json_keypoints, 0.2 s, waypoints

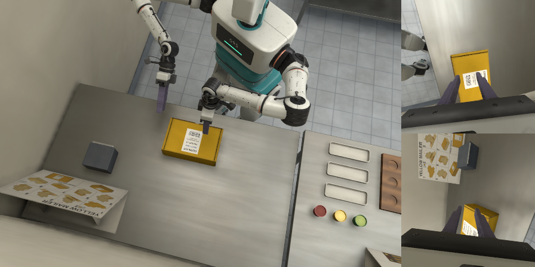R 518 -64 1028, 65 41 -64, -54 -34 -77, 40. L 428 135 1025, 15 9 -98, 83 53 18, 49. Base. Camera 805 476 2272, -25 -25 -93, -72 70 0
{"right": {"points": [440.0, -113.3, 1105.1, 533.9, -53.4, 1051.3, 501.5, -74.0, 1005.2]}, "left": {"points": [409.0, 124.3, 1142.8, 456.5, 153.3, 1030.9, 398.8, 116.6, 1018.5]}, "base": [0.0, 0.0, 0.000]}

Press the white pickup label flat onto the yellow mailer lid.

{"right": {"points": [440.4, -113.1, 1104.9, 534.2, -53.5, 1050.8, 501.7, -74.1, 1004.8]}, "left": {"points": [398.2, 139.5, 1168.0, 446.4, 170.2, 1056.2, 385.0, 131.3, 1043.4]}}
